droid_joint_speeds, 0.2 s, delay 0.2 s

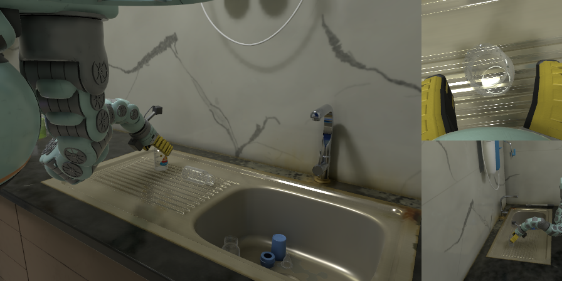R joints -25 8 -29 28 -70 -27 3, 652 194 262, 67 0 -74, 0 -100 0, 67. Torso joints 587. Camera -72 -527 580, 79 55 -28, 58 -82 1

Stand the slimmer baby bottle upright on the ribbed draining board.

[-0.72, 0.11, 0.15, 0.18, -0.42, -0.20, -0.31, 0.23, 0.000]
